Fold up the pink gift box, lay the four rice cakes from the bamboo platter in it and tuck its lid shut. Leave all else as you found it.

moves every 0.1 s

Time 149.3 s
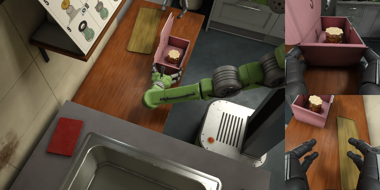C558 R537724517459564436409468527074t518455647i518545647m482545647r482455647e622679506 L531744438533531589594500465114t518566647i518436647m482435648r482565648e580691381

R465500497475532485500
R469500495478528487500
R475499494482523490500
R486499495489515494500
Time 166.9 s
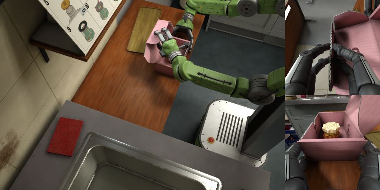C558 R547744477465530411407500536116t519433647i518565647m482565648r482435648e627691494 L520708461460506592508600497000t519505645i518490646m482492645r482507646e619706383

Lt500495498m500512494r500488495
L500500498499500499500t500497498i500509496m500509496r500491496
L503495495497500494500t500499500i500503499m500503499r500497499
Rt499522505 L507489492495500487500t500501500i500499500m500499500r500501500
L510484489492499481500t500502500i500499500m500499500r500502500
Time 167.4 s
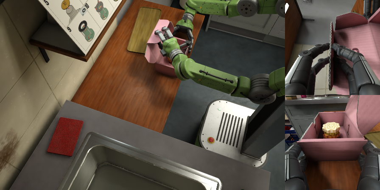C558 R547744477465530411407500536116t519433647i518565647m482565648r482435648e627691495 L521706460461513591517598493001t519505646i518488647m482491646r482508646e620704382

L511482488490499477500t500503500i500499500m500498500r500502500
L509483487490500475500t500503500i500499499m500498500r500503500
L506485486491501476500t500507500i500496499m500494500r500506499
L501489484492502477500t500513500i500490499m500488500r500512499
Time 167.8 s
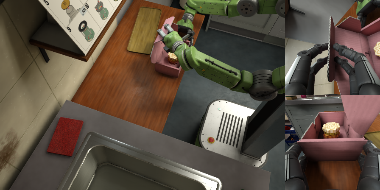C558 R547744477465530411407500536116t518432647i518565647m482565648r482435648e627691495 L525700455470537588548585481008t519509645i518486646m482489646r482512646e617697383

L496493480494503478500t500517501i500485500m500483501r500516500
L491494474495505479500t500518501i500483500m500481501r500517500
L488495469496505479500t500517501i500484501m500482501r500516501
L485495466496504479500i500490500m500489500
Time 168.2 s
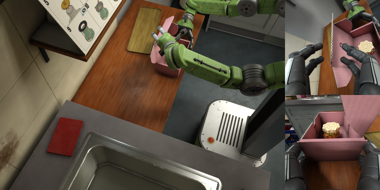C558 R547744477465530411407500536116t518432647i518565647m482565648r482435648e627691494 L522698444489550586571564472048t519531647i518468647m482468647r482531646e603690383

L481497466496503478500m500495500r500506500
L467502471497499477500
L452507476497496477500
L445513480497493477500
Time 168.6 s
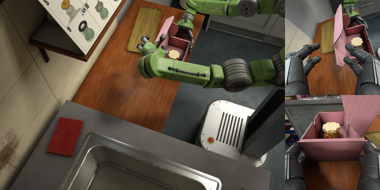C558 R547744477465530411407500536116t518432647i518565647m482565648r482435648e627691494 L509699431506553584588536470058t519537647i518463647m482463647r482537646e581678380

L446519484498489477500
L460527489498487481500
L481535494498487487500
R502501500 L494544496498487491500
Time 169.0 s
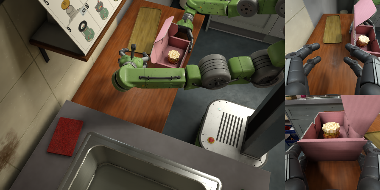C558 R547744477465531411407500536117t518432647i518565647m482564648r482435648e627691494 L492709426509552585598509484058t519537647i518463647m482463647r482537646e564671377

L499549498499487492500
L499538499499490494500
L500519500
hold
